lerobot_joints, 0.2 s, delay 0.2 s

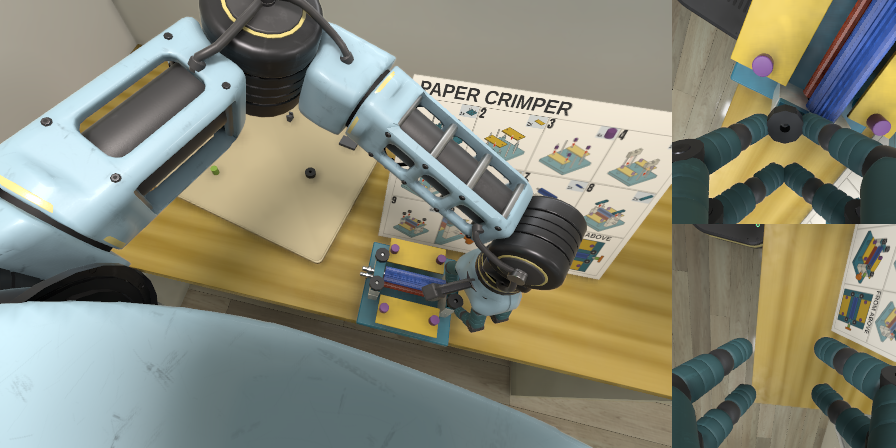R joints 101 91 -76 130 106 -109 28, 323 -343 305, 0 0 -100, 97 24 0, 40, tips 19 -28 131, 19 28 131, -19 28 131, -19 -28 132. L joints 95 -9 -109 98 -91 67 139, 298 -133 98, 3 -7 -100, 85 53 -1, 17, tips 19 17 131, 19 -16 130, -19 -6 127, -19 7 127. Torso joints 762. Base. Head 19 63. Camera 112 18 601, 43 15 -89, 33 -94 0
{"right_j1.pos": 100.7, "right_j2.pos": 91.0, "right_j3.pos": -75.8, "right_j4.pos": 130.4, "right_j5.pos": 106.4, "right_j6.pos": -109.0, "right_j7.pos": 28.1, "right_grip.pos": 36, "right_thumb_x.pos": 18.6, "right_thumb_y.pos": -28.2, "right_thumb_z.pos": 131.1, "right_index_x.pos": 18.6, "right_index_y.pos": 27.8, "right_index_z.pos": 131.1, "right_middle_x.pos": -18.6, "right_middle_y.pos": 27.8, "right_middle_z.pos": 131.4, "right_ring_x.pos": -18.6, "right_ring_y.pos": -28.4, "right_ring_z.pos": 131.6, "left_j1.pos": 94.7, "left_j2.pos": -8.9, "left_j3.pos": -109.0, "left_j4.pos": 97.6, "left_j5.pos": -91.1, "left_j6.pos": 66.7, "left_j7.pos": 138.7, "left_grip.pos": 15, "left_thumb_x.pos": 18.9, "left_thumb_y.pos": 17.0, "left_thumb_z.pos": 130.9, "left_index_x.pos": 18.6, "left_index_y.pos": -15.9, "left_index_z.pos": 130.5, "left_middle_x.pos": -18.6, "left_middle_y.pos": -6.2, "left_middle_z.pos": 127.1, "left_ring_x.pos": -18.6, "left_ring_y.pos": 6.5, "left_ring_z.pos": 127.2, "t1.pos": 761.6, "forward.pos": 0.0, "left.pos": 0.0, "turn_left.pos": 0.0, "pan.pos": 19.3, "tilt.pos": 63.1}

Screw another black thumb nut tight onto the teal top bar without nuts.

{"right_j1.pos": 100.7, "right_j2.pos": 90.9, "right_j3.pos": -75.8, "right_j4.pos": 130.4, "right_j5.pos": 106.4, "right_j6.pos": -109.0, "right_j7.pos": 28.1, "right_grip.pos": 35, "right_thumb_x.pos": 18.6, "right_thumb_y.pos": -28.2, "right_thumb_z.pos": 131.0, "right_index_x.pos": 18.6, "right_index_y.pos": 27.9, "right_index_z.pos": 131.0, "right_middle_x.pos": -18.6, "right_middle_y.pos": 27.9, "right_middle_z.pos": 131.3, "right_ring_x.pos": -18.6, "right_ring_y.pos": -28.5, "right_ring_z.pos": 131.6, "left_j1.pos": 92.6, "left_j2.pos": -8.6, "left_j3.pos": -107.8, "left_j4.pos": 97.5, "left_j5.pos": -88.1, "left_j6.pos": 67.6, "left_j7.pos": 74.9, "left_grip.pos": 2, "left_thumb_x.pos": 18.9, "left_thumb_y.pos": 7.6, "left_thumb_z.pos": 127.9, "left_index_x.pos": 18.6, "left_index_y.pos": 0.4, "left_index_z.pos": 123.6, "left_middle_x.pos": -18.6, "left_middle_y.pos": -2.1, "left_middle_z.pos": 125.3, "left_ring_x.pos": -18.6, "left_ring_y.pos": 2.4, "left_ring_z.pos": 125.4, "t1.pos": 761.4, "forward.pos": 0.0, "left.pos": 0.1, "turn_left.pos": 0.0, "pan.pos": 19.2, "tilt.pos": 63.1}
